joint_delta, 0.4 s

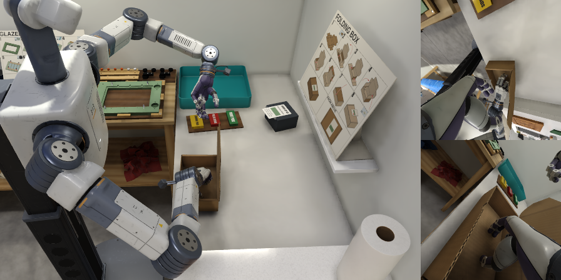R joints 52 27 -98 102 29 -38 10, 423 41 819, 26 -2 -97, 17 99 3, 53, tips 15 13 124, 24 82 125, 6 79 125, -10 40 66, -21 39 59. L joints 84 66 -103 91 140 -73 128, 485 236 1047, 14 -97 -21, 59 -8 80, 54, tips 15 -13 124, 23 -82 125, 6 -81 125, -10 -40 66, -22 -39 59. Torso joints 795. Base. Camera 328 -779 1854, 11 72 -68, 99 -15 1

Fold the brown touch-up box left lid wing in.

R495500496484500514495485t500505500i500492500m500500500r499500500l500500500 L480448507523487568547501t500499500i500500500r500500499l501500499 B500500500
